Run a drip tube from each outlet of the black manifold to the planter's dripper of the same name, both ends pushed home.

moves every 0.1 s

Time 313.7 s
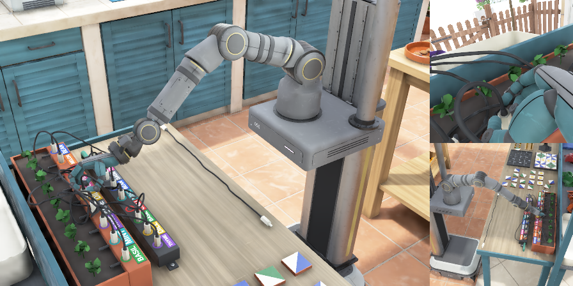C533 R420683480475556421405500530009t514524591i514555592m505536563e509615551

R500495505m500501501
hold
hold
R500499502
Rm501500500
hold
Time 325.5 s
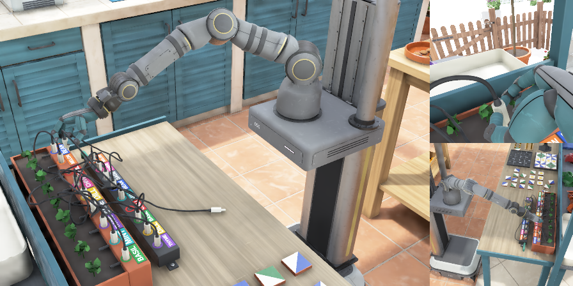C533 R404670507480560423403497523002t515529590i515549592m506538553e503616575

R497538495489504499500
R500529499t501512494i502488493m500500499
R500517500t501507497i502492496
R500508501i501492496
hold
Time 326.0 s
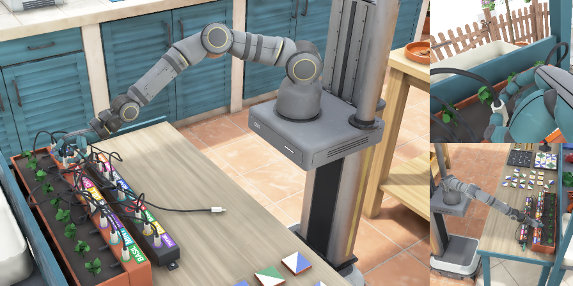C533 R403681506478552418404500526003t514528590i517549592m506538552e501624573

hold
hold
hold
hold
hold
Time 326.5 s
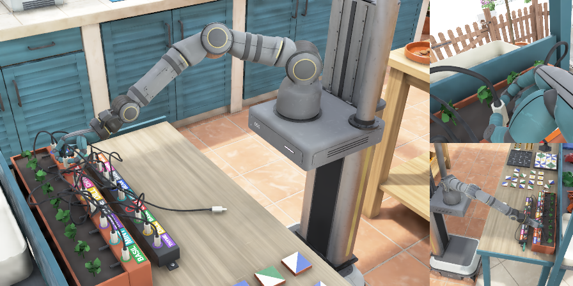C533 R403681506478553418404500526003t515528591i516549592m506538552e501624573

hold
hold
hold
hold
hold
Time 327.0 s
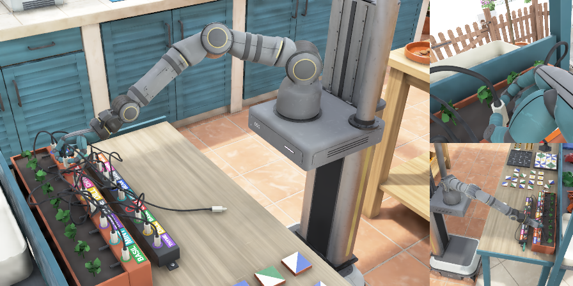C533 R403681506478553418404500526003t515528591i516549592m506538552e501624573

hold
hold
hold
hold
hold
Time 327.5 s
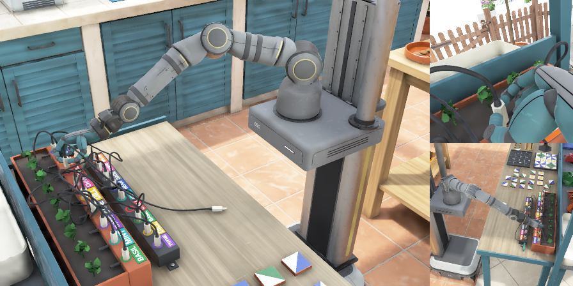C533 R403681506478553418404500526003t515528591i516549592m506538552e501624573

hold
hold
hold
hold
hold
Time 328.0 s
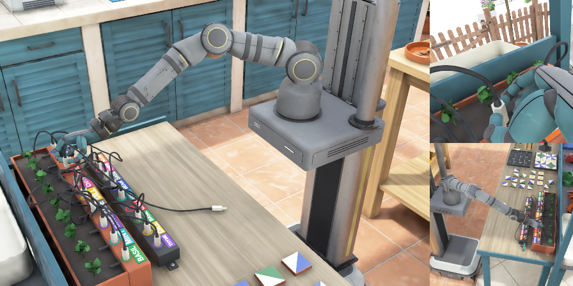C533 R403681506478553418404500526003t515528591i516549592m506538552e501624573

hold
hold
hold
hold
hold
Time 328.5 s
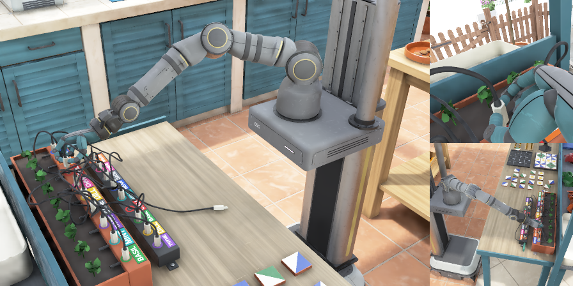C533 R403681506478553418404500526003t515528591i516549592m506538552e501624573

hold
R499501505501500500500
R499502509
R499506509502500499500
R499509505502500499500
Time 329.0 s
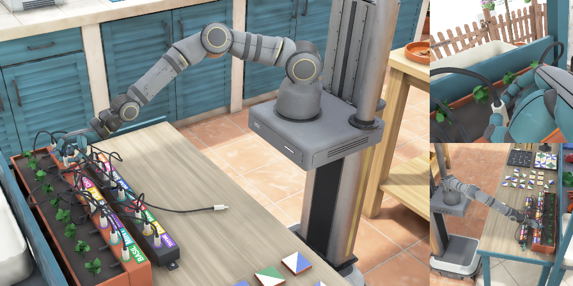C533 R403682508478553418404500526003t515528591i516549592m506538552e501624575

R501508495
R504505487
R506501480
R506499480
R503499489
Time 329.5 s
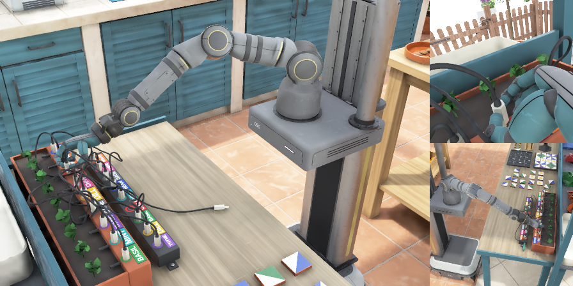C533 R404684503478555419403500526003t515528591i516549592m506538552e501624570

R500499501
R497498510
R496498514
R497498511
R498499507
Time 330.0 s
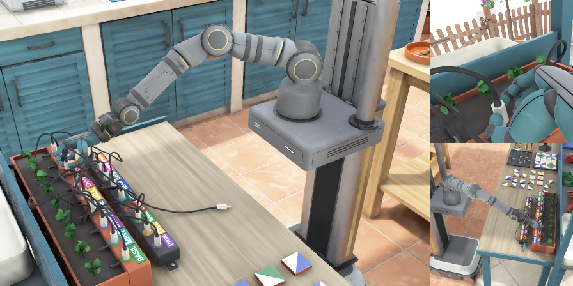C533 R404683505478555419404500526003t515528591i516549592m506538552e501624572

hold
hold
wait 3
R500500500
R500501500
R500504500
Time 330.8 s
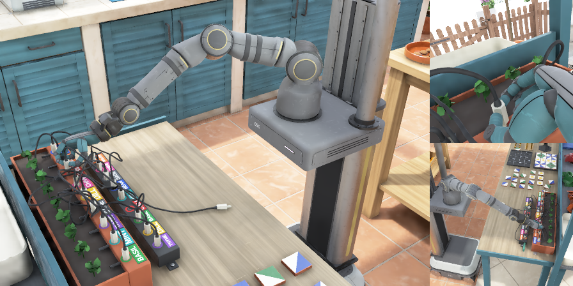C533 R404684506478555419404500526003t515528591i516549592m506538552e501625572

R501506500
R501507500
R501508500e500502495
R501510499t501509496i501491495
R501511499t500511495i501489494
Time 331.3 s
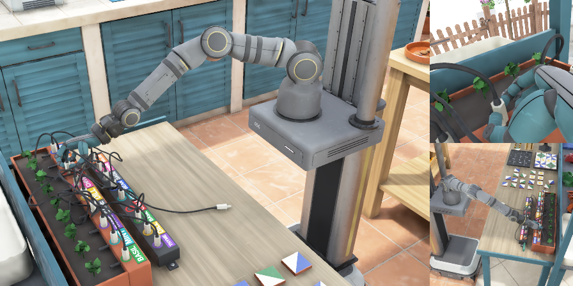C533 R404686506478554419404500526003t516528590i515549592m506538552e500625571

Rt500512494i502488493
R501508500t500514494i503486492
Rt500515493i503484490
Rt501516492i504483489
hold
